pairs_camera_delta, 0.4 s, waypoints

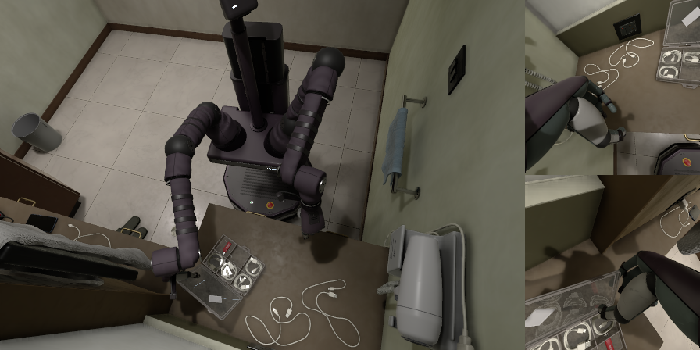R -265 377 1036, 50 35 79, -86 28 42, 23, tips 15 14 140, 15 69 141, 6 35 80, -9 32 70, -22 32 63. L 139 169 992, -3 20 98, -19 -96 19, 18, tips 15 -18 140, 15 -66 140, 7 -35 80, -9 -32 70, -22 -32 62. Camera 1176, -11 -42 -90

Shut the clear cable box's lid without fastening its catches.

R: position x=+2 y=-29 z=-28 rotation rx=-2.8 ry=-16.6 rz=-11.1 grip=-16 thumb thumb_x=+0 thumb_y=+5 thumb_z=+0 index index_x=+0 index_y=-4 index_z=+0 middle middle_x=+0 middle_y=+0 middle_z=-1 ring ring_x=+0 ring_y=+0 ring_z=+0 little little_x=+0 little_y=+0 little_z=+0 | L: position x=+0 y=+0 z=+0 grip=+1 thumb thumb_x=+0 thumb_y=+0 thumb_z=+0 index index_x=+0 index_y=+1 index_z=+0 middle middle_x=+0 middle_y=+0 middle_z=+0 ring ring_x=+0 ring_y=+0 ring_z=+0 little little_x=+0 little_y=+0 little_z=+0
